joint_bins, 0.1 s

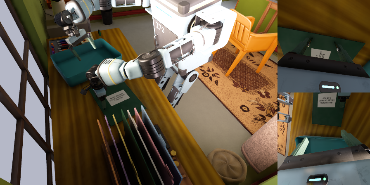R joints 103 21 -91 57 -65 94 -76, 545 -124 237, -32 28 -90, 89 43 -18, 110. L joints 95 12 -112 60 95 -65 53, 560 98 45, 0 -1 -100, 8 -100 1, 92. Torso joints 493. Base. Camera 664 774 813, -32 -61 -73, -90 44 2

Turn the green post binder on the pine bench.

128 128 128 128 128 128 128 255 129 127 126 130 129 129 120 199 128 128 128 128
